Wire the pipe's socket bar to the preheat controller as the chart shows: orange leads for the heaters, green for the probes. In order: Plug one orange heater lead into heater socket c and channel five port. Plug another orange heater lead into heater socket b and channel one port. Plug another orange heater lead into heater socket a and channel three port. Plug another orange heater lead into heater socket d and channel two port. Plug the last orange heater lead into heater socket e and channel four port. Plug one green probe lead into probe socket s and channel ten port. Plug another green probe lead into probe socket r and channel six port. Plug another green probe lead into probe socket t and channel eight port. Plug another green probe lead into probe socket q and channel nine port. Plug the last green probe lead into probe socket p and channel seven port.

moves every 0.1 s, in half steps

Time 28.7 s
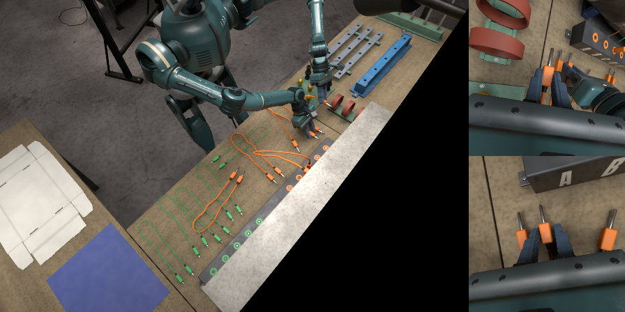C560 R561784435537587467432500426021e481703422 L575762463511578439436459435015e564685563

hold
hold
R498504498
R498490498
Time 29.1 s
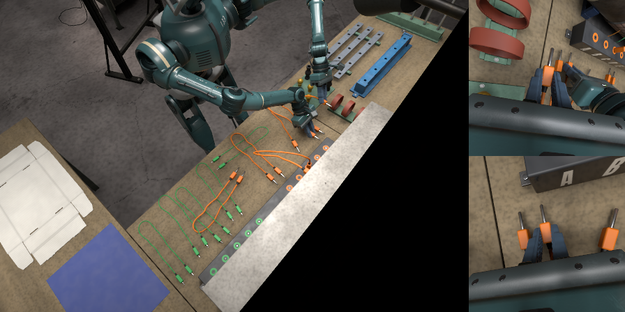C560 R561784436537587467432500426015e481703422 L576763463511579439436459435015e564685563

R494470496 L500500500
R478444487502506500500
R457434479502516500500
R433450462502530502500
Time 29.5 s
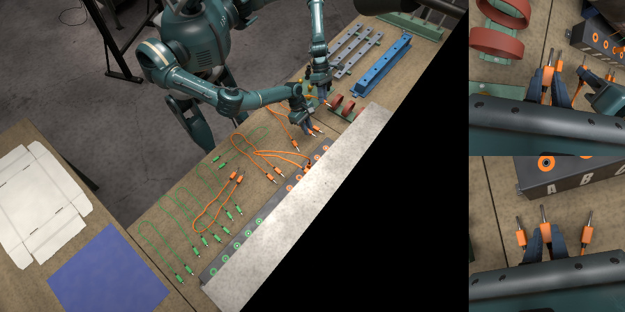C560 R556773432534587465427501431015e479696415 L576762463511578439436459435015e564685564

R416472451502540502500
R406494443500546502500
R410510443498546500500
R426528450498540500500
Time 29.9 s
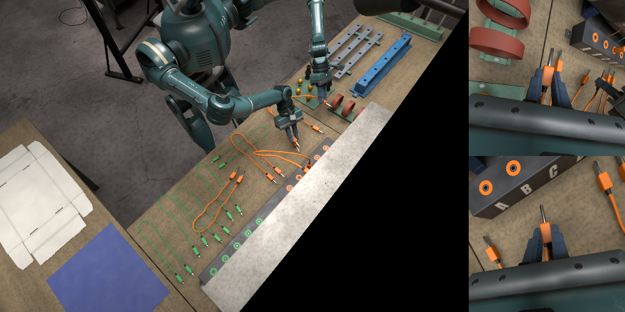C560 R538772421522587456410501457015e472692405 L576762463511578439436459435015e564685564

R445544458498528500500
R469550475500516500500
R486546488
R496536496
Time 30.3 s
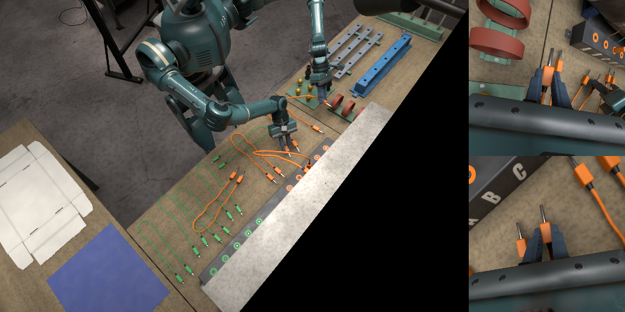C560 R532782416517587454406501467015e469697402 L576762463511579439436459435015e564685564

R500524500500500500512
R500512500
hold
hold
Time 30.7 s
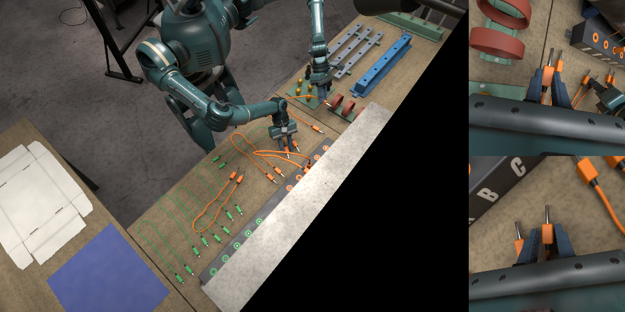C560 R532784416517587454406501467027e469699403 L576762464511578439436459435015e564685564

R496504498500500502500
R498494500
R500480506
R513462524500498500500
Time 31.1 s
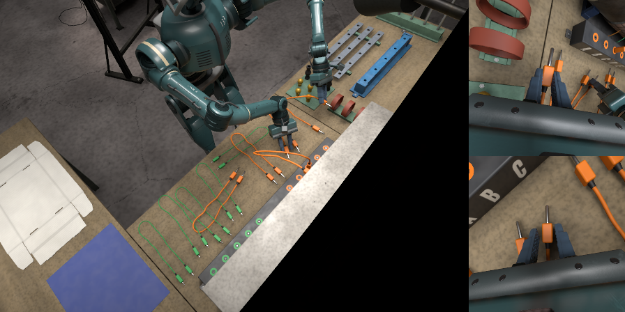C560 R532781417517587454406500467027e469698403 L575763463511579439436459435015e564685563

R523454545500496500500
R528460555500496500500
R526474553
R521486541500498500500
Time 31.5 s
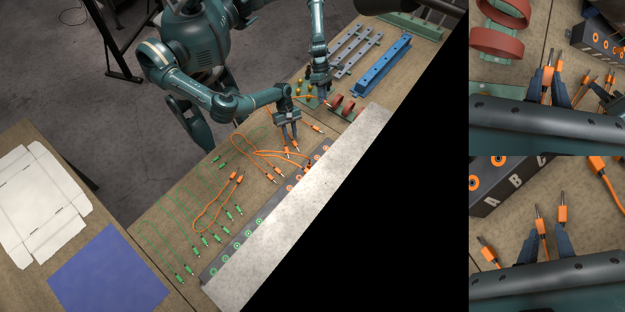C560 R537774426518587454406500465027e474695408 L576762463511579439436459435015e564685564

R515492527
R508496512500498500500
hold
hold
hold
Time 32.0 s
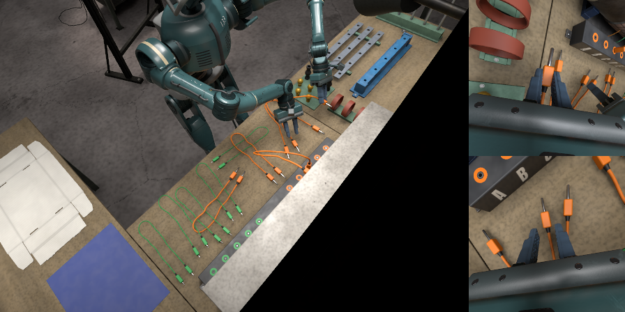C560 R539773430518587454407500463027e476695411 L576762463511579439436459435015e564685564

R504510490
R509520480
R511532474
R509538474
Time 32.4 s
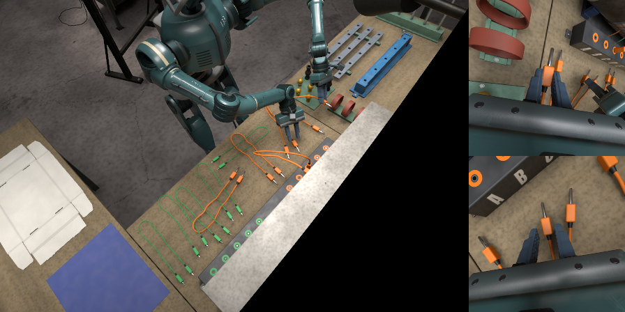C560 R541778426518587454407500464027e476697411 L576762463511579439436459435015e564685564

R509538480
R504532488500502498500
R502524494
R500516498500500500473
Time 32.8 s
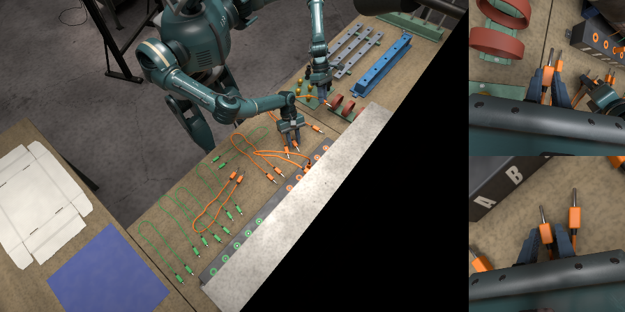C560 R541784424518587454407501464028e476701412 L576762464511578439436459435015e564685564

hold
R502508500
R506508500
R502506500 L500502498
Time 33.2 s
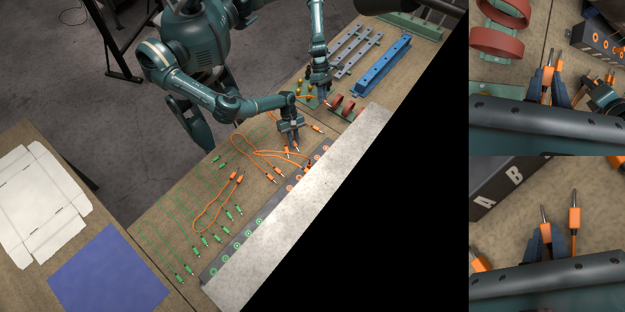C560 R542784424518587454407500464015e476701412 L575762464511578439436459435015e564685564

R500492502 L492502488504502496500
R494474504502498496500 L483504475508506488500
R484448501511490482500 L467506457515510478500
R472436499519482467500 L456512441519512473500
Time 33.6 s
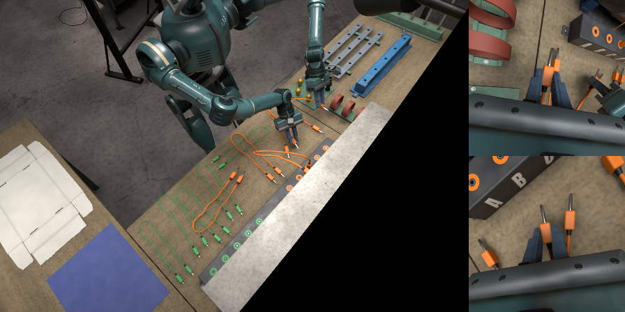C560 R539777424527587459409509460015e473697407 L571764457517581444429471436015e566686557

R470448493523478457500e409472401 L448518428521514471500
R474470489521476457500 L446526426521514471500
R482486491517482467500 L452534430519514475500
R488492494511488476500 L458542439517512481500
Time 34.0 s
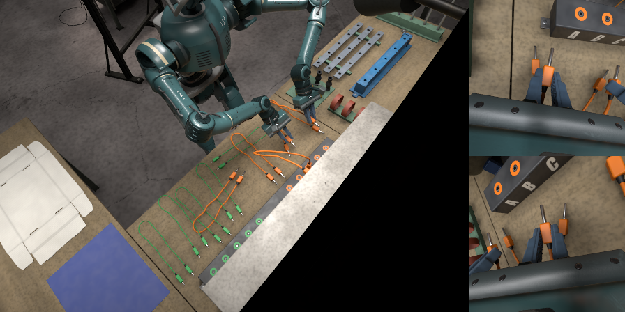C560 R535771422555580477422539452015e455694390 L561769442528585454419495441015e568688533

R496498498504494488500 L468550453510508488500
L477552467506504492500
L487548480
R500500500500500500500 L494540490
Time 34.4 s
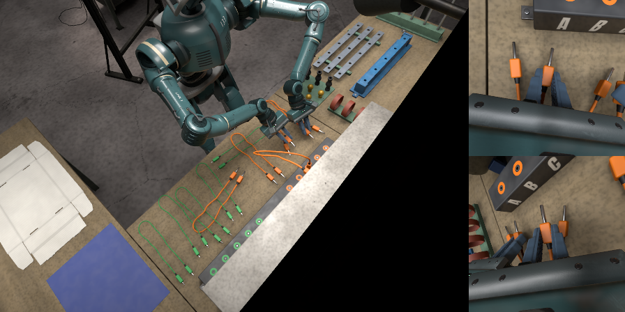C560 R534770422558579479424542451015e452695388 L557780435531585457418501443015e566694519

L498530496
L498518498500500500512
L500508500
hold
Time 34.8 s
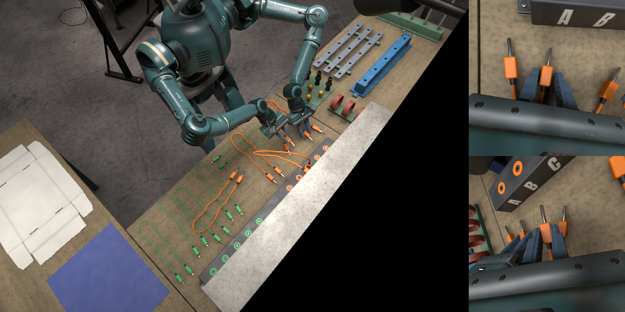C560 R534770422558579479424542451015e452695387 L557783435531585457418501443027e565697517

hold
hold
L502490502e502484500
L504478508502498500500e504478504
L511462520502490502500
